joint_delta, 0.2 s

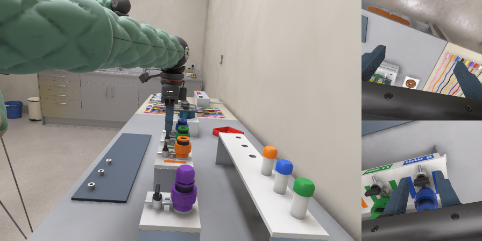R joints 98 42 -94 105 -84 90 -109, 764 -145 148, 0 0 -100, 14 99 0, 42. L joints -8 118 27 121 -58 89 -140, 557 417 365, 0 0 -100, 0 100 0, 110. Torso joints 572. Base. Camera 701 -783 335, 15 95 -26, 99 -13 7

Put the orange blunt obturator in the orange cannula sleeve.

R503500503499504504498500
